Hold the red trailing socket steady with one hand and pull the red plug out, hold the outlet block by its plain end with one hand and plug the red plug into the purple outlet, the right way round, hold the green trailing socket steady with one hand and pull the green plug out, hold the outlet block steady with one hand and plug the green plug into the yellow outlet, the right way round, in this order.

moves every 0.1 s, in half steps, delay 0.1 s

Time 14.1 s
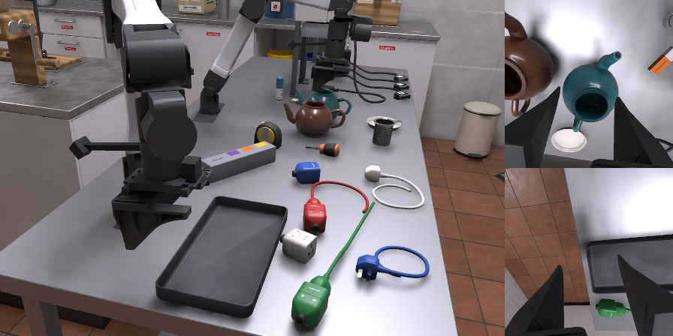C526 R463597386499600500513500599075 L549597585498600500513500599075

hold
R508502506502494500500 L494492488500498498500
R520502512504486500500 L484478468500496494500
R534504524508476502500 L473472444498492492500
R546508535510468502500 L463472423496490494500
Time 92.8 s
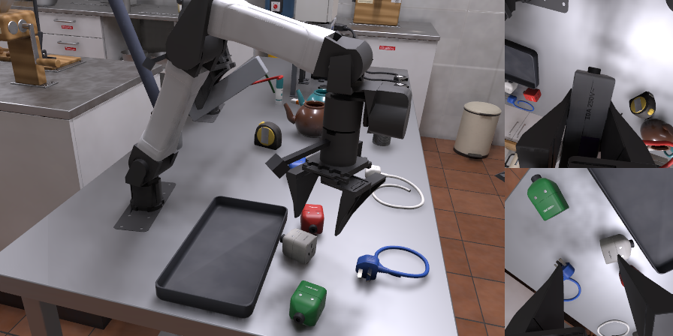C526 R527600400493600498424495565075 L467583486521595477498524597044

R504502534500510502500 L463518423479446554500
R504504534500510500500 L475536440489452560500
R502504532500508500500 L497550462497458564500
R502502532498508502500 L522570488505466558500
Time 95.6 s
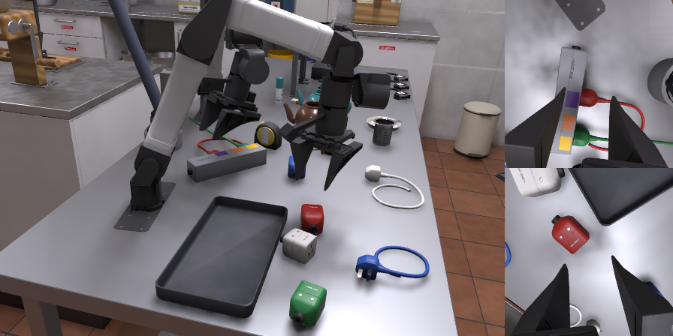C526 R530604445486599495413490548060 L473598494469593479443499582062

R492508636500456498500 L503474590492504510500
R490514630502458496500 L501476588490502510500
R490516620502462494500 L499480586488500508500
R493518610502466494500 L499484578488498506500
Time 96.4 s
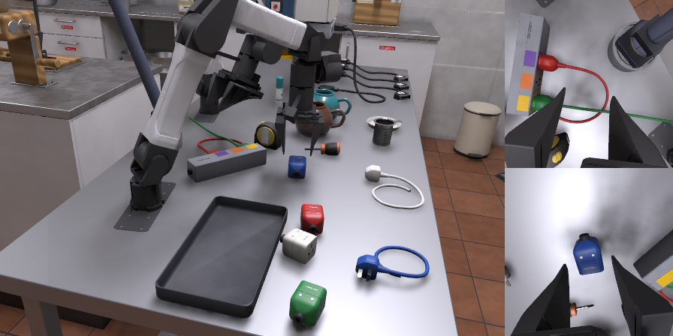C526 R528609483494600493400495505060 L474592521462587469443504582062

hold
hold
R506518494496502502500
R508536488494504504500
R504552490494506504500
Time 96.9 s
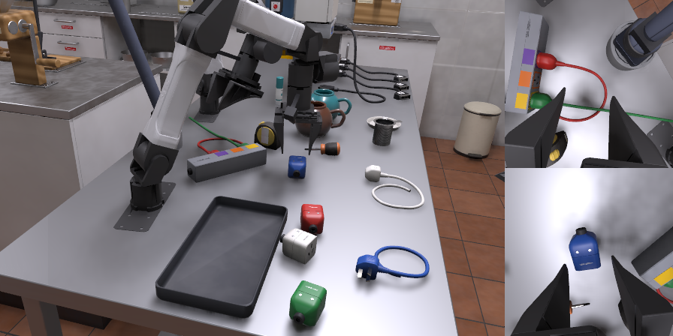C526 R528610484494599491400494505060 L474592521462587469443504582062

R502556490494506504500
R500550492
R500540494
R498524496
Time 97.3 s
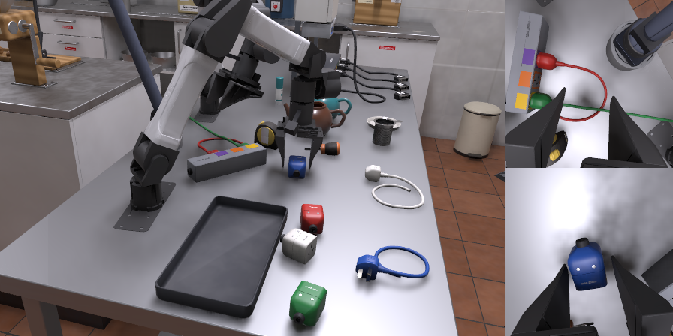C526 R528620482492599489401492507060 L474592521462587469443504582062

hold
hold
hold
R500506496498500500460
R500506498498500500460
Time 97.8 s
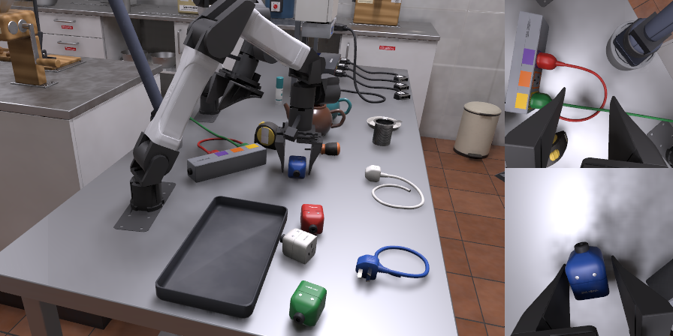C526 R528621482492599489401493507060 L474592521462587469443504582062

R500506496498502502460
R500504496500502502490
R500504498500500500490
R500506498500500500490
R498502498
R498492496498504500500
R502486494498516500500
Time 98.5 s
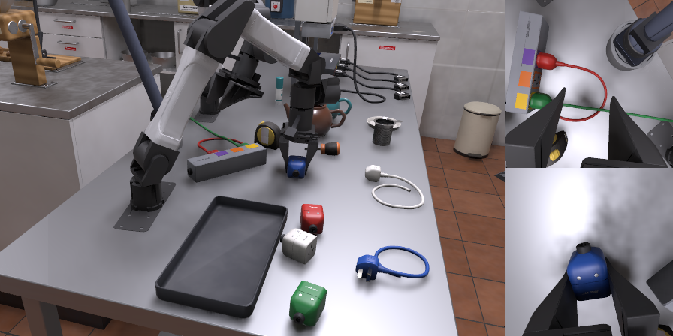C526 R528621482492599489401493508041 L474592521462587469443504582062

R504482494498534498500
R510482492500552496500
R512484488498568494500
R512490486498578496500
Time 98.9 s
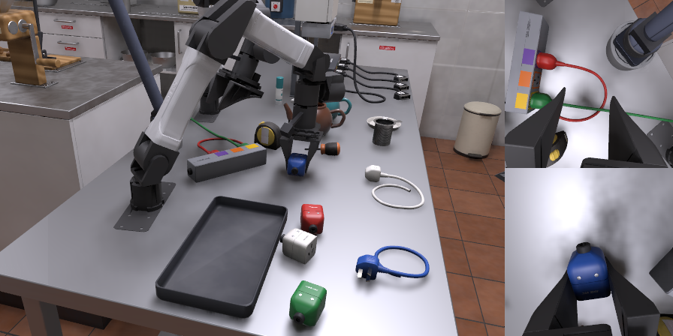C526 R529618481490599490405494532041 L474592521462587469443504582062

R510496486498580496500
R510500488498580496500
R510502488498582496500
R510506488498578496500
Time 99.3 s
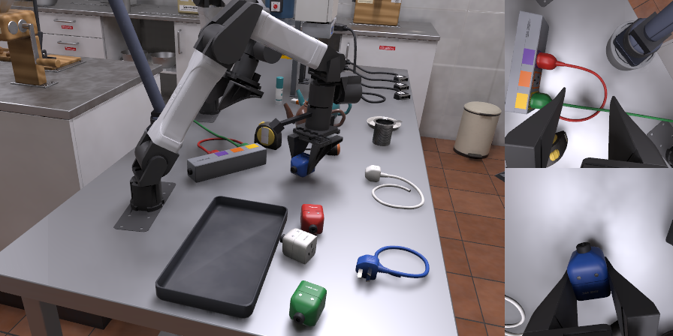C526 R531618479489599494434497575041 L474592521462587469443504582062

R508510488498572496500
R506514492498556496500
R504518492498540498500
R500516494500522500500
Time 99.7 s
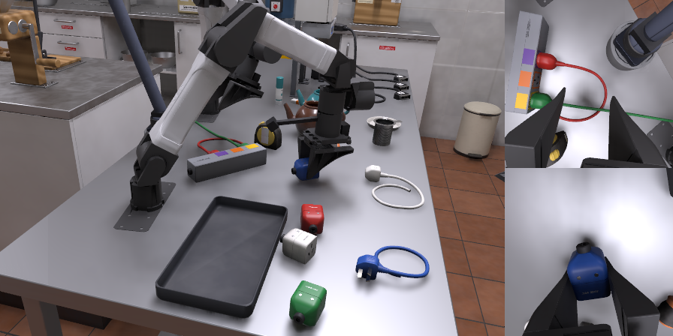C526 R532620477490599498471499596041 L474592521462587469443504582062

R500514496
R500512498
hold
hold
R500508498500502502534
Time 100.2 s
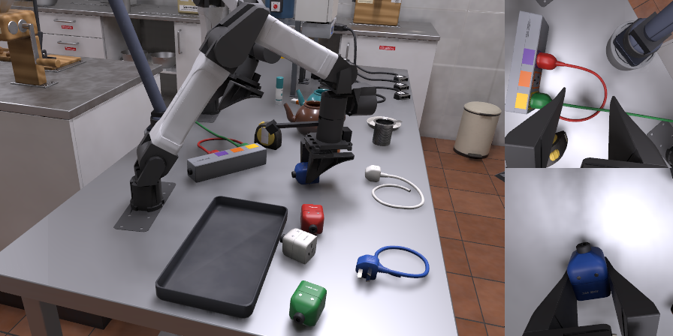C526 R532621476490599498477499597041 L474592521462587469443504582062

hold
hold
hold
R500500500
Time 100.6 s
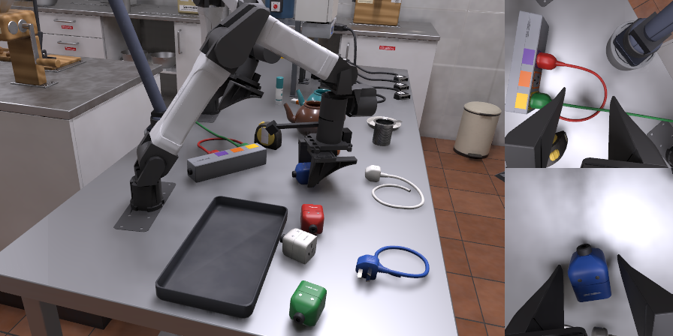C526 R532621476490599498477500597075 L474592521462587469443504582062

R500488500
R502470498
R506444500
R506424494502502494500
R504410480504502490500
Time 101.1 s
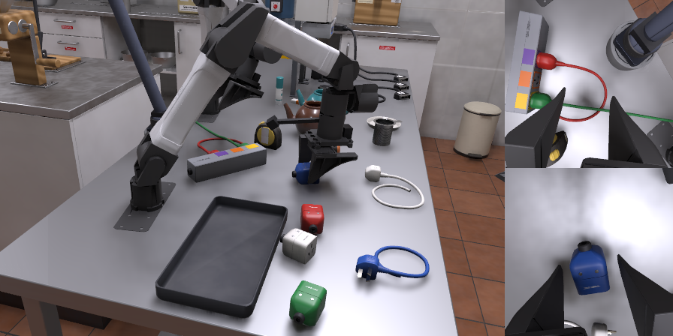C526 R532615476489599498477500597075 L474592521462587469443504582062

R500408466504502486500
R501412454504500484500
R497422452504500482500
R495436456502500484500
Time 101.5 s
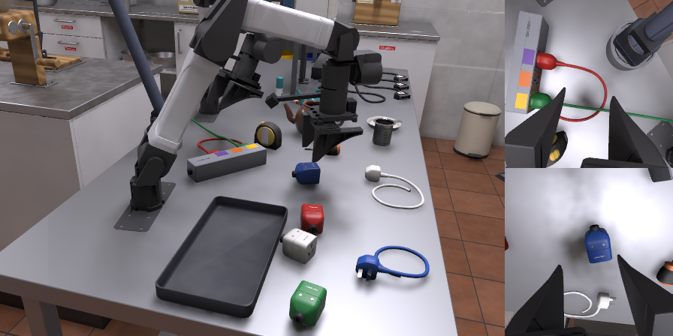C526 R533600470497600500478499598075 L474592521462587469443504582062

R490452466500500488500
R490476480
hold
hold
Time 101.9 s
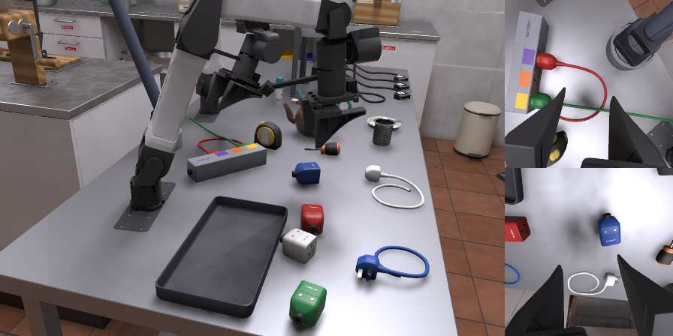C526 R533592465505600501478500598075 L474592521462587469443504582062

hold
hold
hold
hold
